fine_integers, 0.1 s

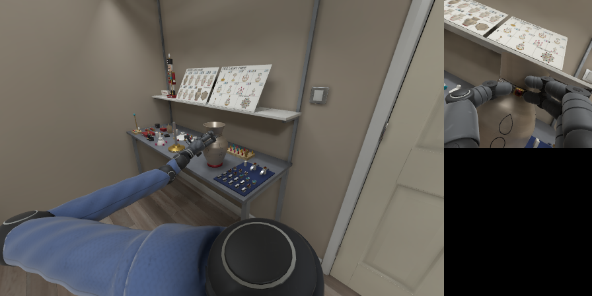R 449 -983 970, -22 -94 27, -87 32 37, 21, tips 0 -22 159, 15 21 160, -15 21 160. Base. Head -72 22. Camera 84 -93 1285, 28 -88 -38, -95 -31 0
44944,-98300,97011,10238,-8687,7986,2083,0,-2237,15858,1517,2063,16020,-1517,2127,15965,0,0,0,-12595,3897

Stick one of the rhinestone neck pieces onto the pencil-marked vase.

45011,-98017,96861,10220,-8690,7963,2103,0,-2200,15839,1517,1997,15960,-1517,2154,15975,0,3,2,-12579,3901
